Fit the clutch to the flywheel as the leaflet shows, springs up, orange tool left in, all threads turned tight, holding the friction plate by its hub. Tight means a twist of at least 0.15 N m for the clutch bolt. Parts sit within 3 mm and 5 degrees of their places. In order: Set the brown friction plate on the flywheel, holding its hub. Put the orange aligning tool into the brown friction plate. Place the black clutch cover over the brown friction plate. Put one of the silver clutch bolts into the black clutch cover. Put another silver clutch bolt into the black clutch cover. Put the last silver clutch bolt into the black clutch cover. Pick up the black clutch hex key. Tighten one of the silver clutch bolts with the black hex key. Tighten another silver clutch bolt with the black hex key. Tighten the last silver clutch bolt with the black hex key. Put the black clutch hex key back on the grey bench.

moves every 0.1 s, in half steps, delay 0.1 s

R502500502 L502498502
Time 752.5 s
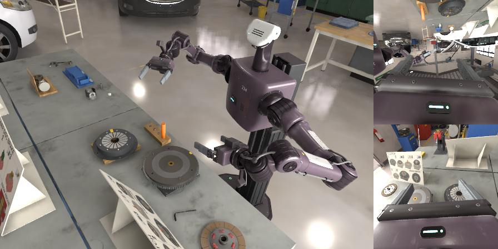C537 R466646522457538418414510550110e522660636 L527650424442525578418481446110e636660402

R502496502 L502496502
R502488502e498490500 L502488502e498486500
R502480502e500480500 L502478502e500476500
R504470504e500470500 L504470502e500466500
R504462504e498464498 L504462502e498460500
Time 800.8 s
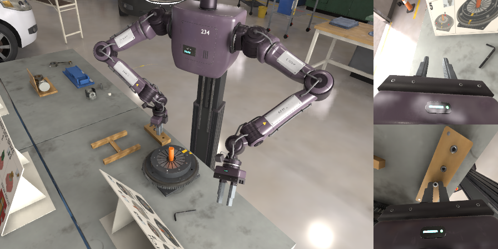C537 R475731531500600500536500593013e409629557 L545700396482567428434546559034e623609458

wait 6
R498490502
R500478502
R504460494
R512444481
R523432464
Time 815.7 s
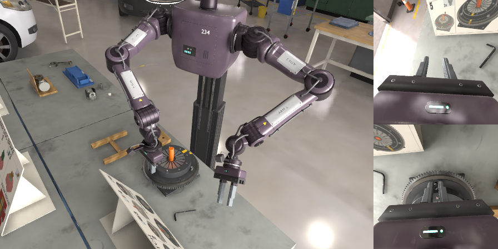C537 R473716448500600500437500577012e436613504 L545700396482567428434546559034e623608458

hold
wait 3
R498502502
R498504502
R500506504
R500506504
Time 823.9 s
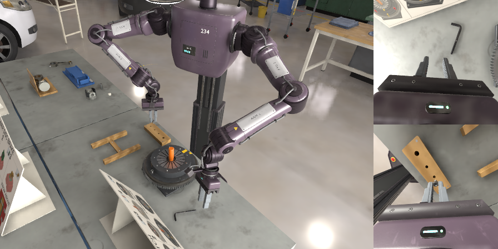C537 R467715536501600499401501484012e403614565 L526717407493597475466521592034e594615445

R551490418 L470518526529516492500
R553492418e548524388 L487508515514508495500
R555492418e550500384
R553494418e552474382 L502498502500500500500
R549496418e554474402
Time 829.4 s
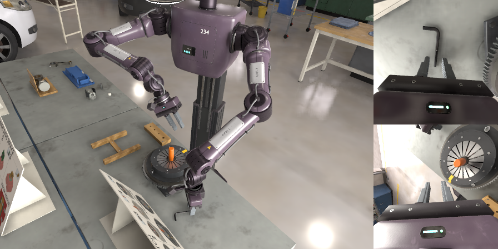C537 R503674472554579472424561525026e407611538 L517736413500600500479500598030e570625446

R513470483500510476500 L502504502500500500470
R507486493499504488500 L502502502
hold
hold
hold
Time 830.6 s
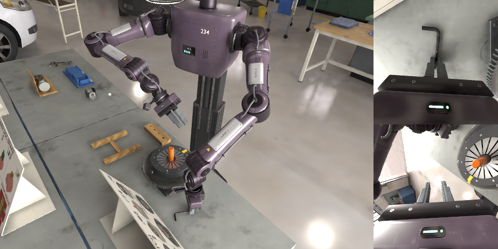C537 R506667467566567465441574531026e406614543 L517738413500600500480500598006e569626446

L502462504
L499446506500502502500
L501432510503506506500
L500424518507512513500
L500416528508522521500
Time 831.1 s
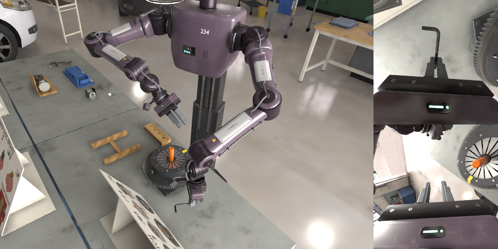C537 R506667467566567465441574531026e406614543 L517724414497600502483498599006e577621444

L503410538510528527500e576458498
L504412549509530533500
L503420560509530535500
L506432573509530535500
L507444583507530535500
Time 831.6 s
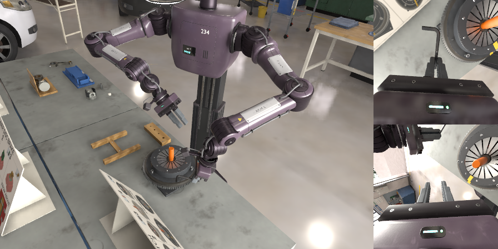C537 R506667467566567465441574531026e406614543 L518702425474596512509490599006e600611445

L508450591505528537500
L510454595503528538500
R500498504 L512458593501526536500
L511460585499522534500
R504502500 L507470563500516526500
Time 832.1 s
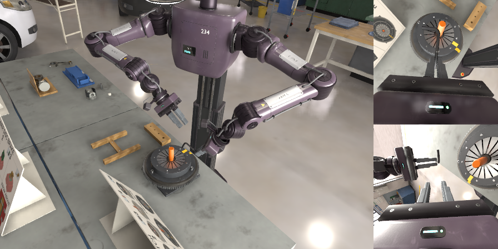C537 R506667467566567465441574531026e406614543 L522688451447580527540495592006e622606457

R508508497 L503482540501510516500
R515518493 L500492520499506508500
R523524490 L499498506500502502500
R525524490e516510471
R525522492
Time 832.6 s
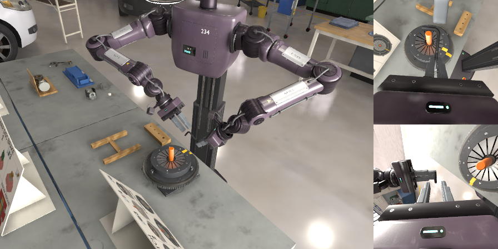C537 R510670465566567465441574531026e408617539 L523684458441574531547500589006e629603463

R523520492
R518520496
R517516493
R517516493
R516516495
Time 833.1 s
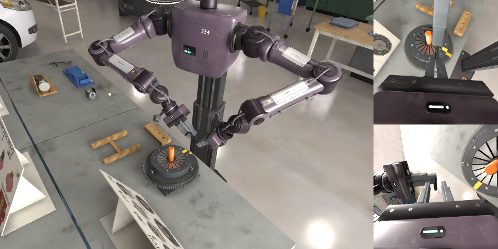C537 R516676462566567465441574531026e412620533 L523684458441574531546500589006e629603463

R514514495
R510510497
R506506501500500500474
hold
hold
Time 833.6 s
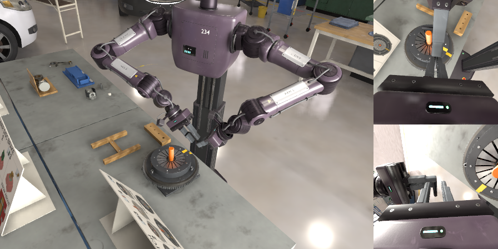C537 R519680460566567466441574531026e415622530 L523684458441574531546500589006e629603463

hold
hold
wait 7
L498500504
R498498504
hold
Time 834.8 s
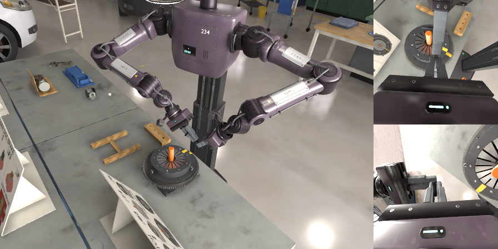C537 R519680460566567466441574531006e415622530 L523684458441574531546500589006e629603463

hold
R500496502 L500498504500500500518
hold
hold
hold
hold
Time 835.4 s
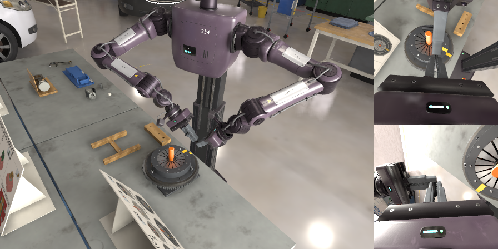C537 R519680460566567466440574531006e415622530 L523684458440574531546500589006e629603463

hold
hold
L502494500
L508488497
L517480493
L525472492
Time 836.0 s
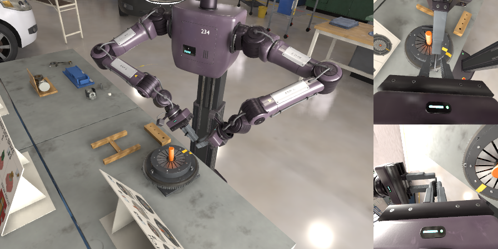C537 R519680460566567466441574531006e415622530 L523684458441574531546500589024e629602463

L535472485
R496500506498498504500 L548476478
R487502515489486513500 L563486471
R478506524482472525500 L573492466
R467510535473454540500 L580496461
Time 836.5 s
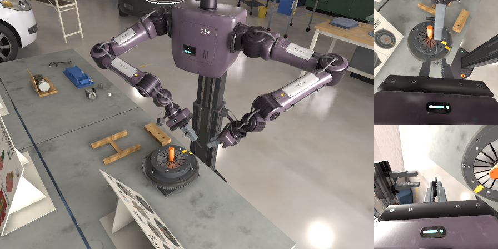C537 R519680461565568466438573528006e414621530 L533678453440574531546500589024e635597470

R458512547466440549500 L584500461
R452512550467430553500 L579500463
R449512552471424554500 L571498468
R449512552474422550500 L552498476
R449512552478420546500e508446473 L531500487
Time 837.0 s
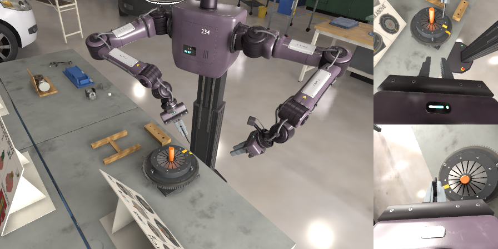C537 R507684473545586477414535462006e412609526 L557677440440574531546500589024e639592476

R449510552484416545500 L512500495
R449512552490414543500
R456518548494412542500
R460524543499412538500
R474536528503418532500
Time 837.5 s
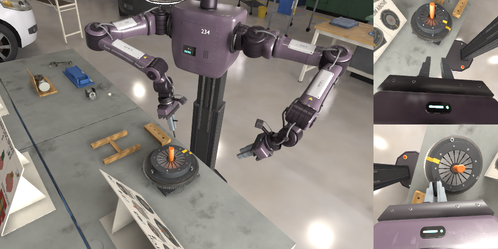C537 R494688487519598491466498406006e415596518 L562677438440574531546500589024e639592476

R487546515506428527500
R495542508504454518500
R498532502501480508500
R498520502500494502500
R498512504 L498496506
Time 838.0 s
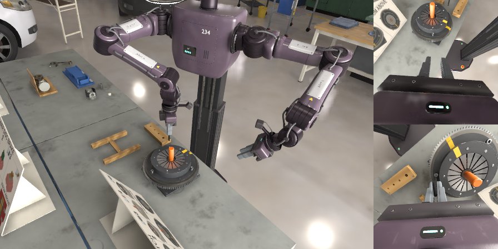C537 R490698490500600500520500402006e426596507 L562677438440574531546500589024e639592476

hold
R500500502
hold
hold
R500502502
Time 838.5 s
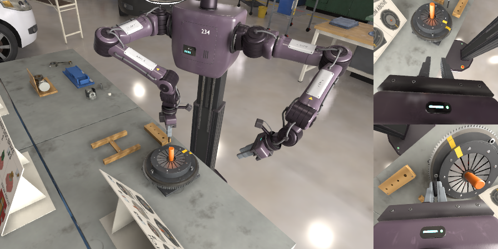C537 R490700490500600500520500402006e426597507 L562677438441574531546500589024e639592476

R498506502
R498512502500502500500
R500516502500504500500
R500518502500504500500
R500516502500504500500
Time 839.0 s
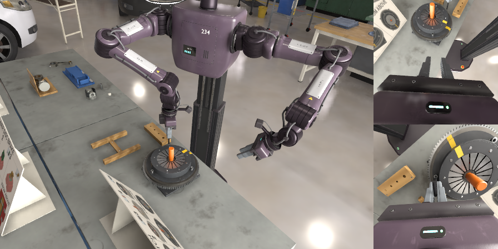C537 R490703490500600500518500402006e427599507 L562677438441574531546500589024e639592476

R500510502
R498508502
hold
R500504504
hold
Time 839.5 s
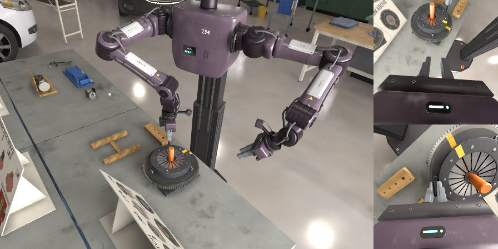C537 R490706490500600500517500401006e427601507 L562677438441574531546500589024e639592476

hold
R498498504
R498494504
hold
R500498504
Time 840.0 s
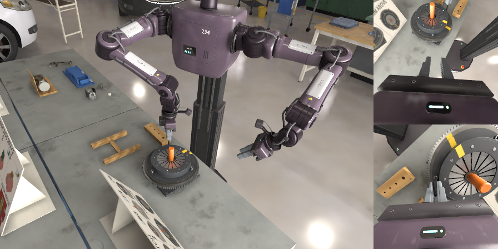C537 R490705490500600500517500401006e427600507 L562677438441574531546500589024e639592476

R500504504
R500506504
R500504502
hold
hold
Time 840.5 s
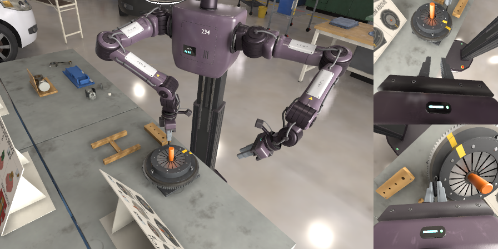C537 R490706490499600500517500401006e428601507 L562677438441574531546500589024e639592476

hold
R500500504500546500500
R500500502500592500500
R500500502500606498500e491526513
R500500502498606498500
R500500502498606500500
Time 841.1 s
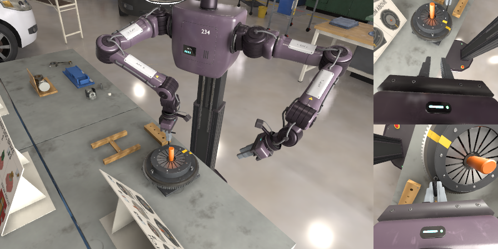C537 R490706490499600501472500404006e426605509 L562677438441574531546500589024e639592476

R500500502500606500500
R500500502500608500500e495518510
R500500502498608500500e498502502
R500500502498606500500
R498500502500606500500e498498500
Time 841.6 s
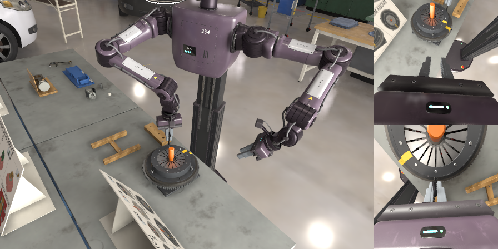C537 R490706490500600501401500485006e425610511 L562677438441574531546500589024e639592476

R498500502500606498500e500496500
R500498502498606500500e500498500
R500498504498606500500e500500500
R500498502500606500500e500502500
R498498502500608500500e500496498
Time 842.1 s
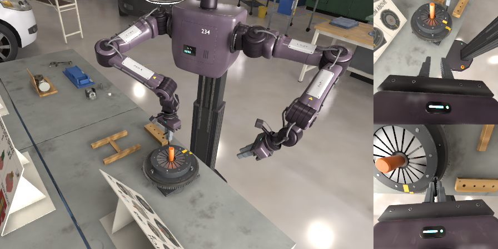C537 R490707490500600500436500577006e424611512 L562677438441574531546500589024e639592476

R498498504500608500500
R500498504500606500500e500500500
R500500504500606500500e502498496
R500500502500606500500e502498496
R500500504500606500500e502500498
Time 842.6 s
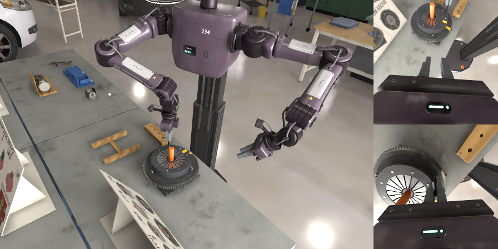C537 R490707490500600500533500594006e424611512 L562677438441574531546500589024e639592476

R500500504500608500500e500504500
R500500504500608500500e500500498
R500500504500606498500
R500498504500598498500e497514508
R500492504
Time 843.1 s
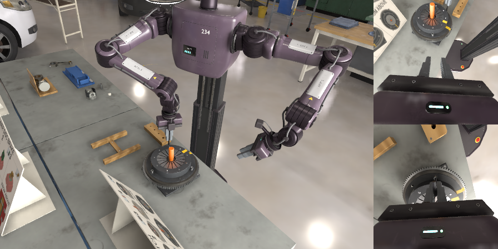C537 R490707490500600499598500520006e424612513 L562677438440574531546500589024e639592476

R500486504500496500500
R500490504500442500500
R500496502500404500500
R498498502500390500500e507468485
R498498500500388500500
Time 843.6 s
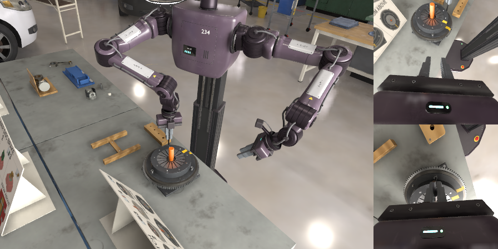C537 R490705490500600500593500537006e424610512 L562677438440574531546500589024e639592476

R500500502500386500500
R500500502500386500500
R498498502500388500500
R498498502498388500500
R500498504498388500500
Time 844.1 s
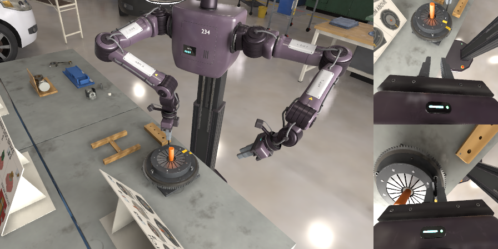C537 R489705490500600500510500600006e426602508 L562677438441574531546500589024e639592476

R500498504500388500500
R500498502500386500500
R500498502500386500500e521466484
R500498502500386500500
R500498502500388500500
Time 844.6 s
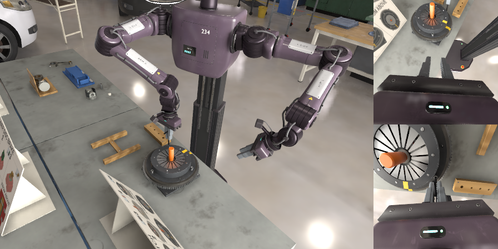C537 R489705490500600500416500555006e430594504 L562677438441574531546500589024e639592476

R498500502500388500500e523466486
R498500504500386500500e515480491
R500498504500388500500e506494497
R500498502500388500500e502502498
R500498502500386498500e500500500
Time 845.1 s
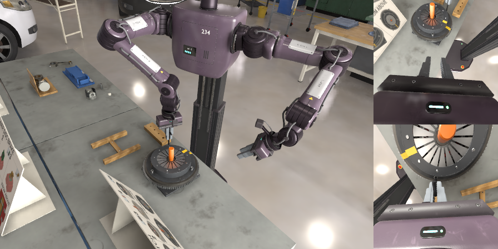C537 R490705490499600501408500461006e434588501 L562677438440574531546500589024e639592476

R500500502500388498500e500496500
R500500504500388500500e500504500
R500498504500386500500
R500498504500386500500e500498500
R500498502500394500500
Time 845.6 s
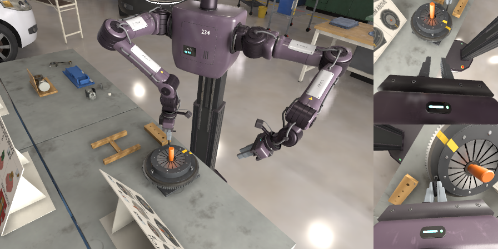C537 R490705490500600500503500400006e435587501 L562677438441574531546500589024e639592476

R498502502500436500500
R498504502
R500506504
R500506504
R500504502
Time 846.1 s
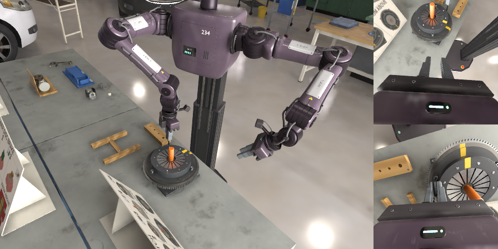C537 R490706490499600500551500414006e436586500 L562677438441574531546500589024e639593476

hold
hold
R498500502
R498494502
hold
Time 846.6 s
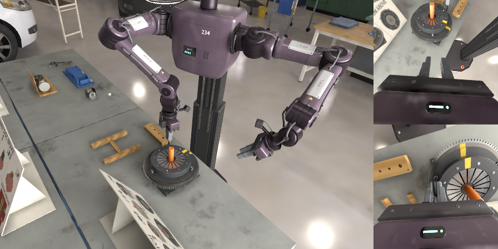C537 R490706490499600500551500414006e436586500 L562677438441574531546500589024e639593476

R500498502
R500504504
R500506504
R500504502
R500502502500498500500
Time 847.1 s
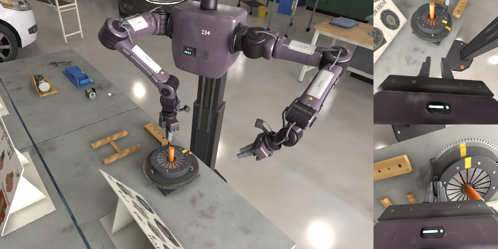C537 R490706490499600500551500414006e436587500 L562677438441574531546500589024e639593476

hold
hold
R500498504498548500500
R500498502498596500500
R500500502500612498500
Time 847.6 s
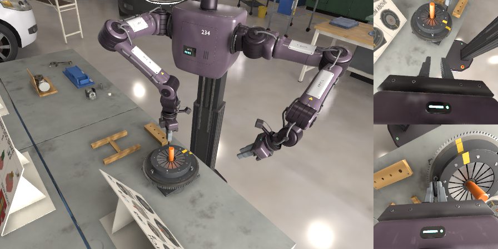C537 R490707490499600500528500404006e435588501 L562677438440574531546500589024e639593476

R500500502500612498500
R500500502498612500500
R500500502498612500500
R500500502500612498500
R500500502500612498500
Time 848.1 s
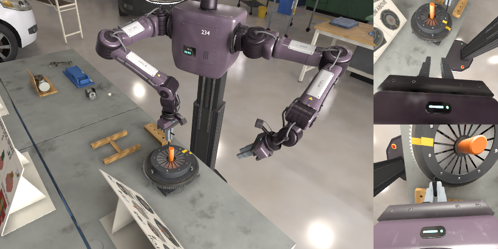C537 R490707490499600500436500423006e429599505 L562677438441574531546500589024e639593476

R500500502498612500500
R500500502498612500500e491524513
R498500502500612500500
R500500502500612500500
R498500502498612500500
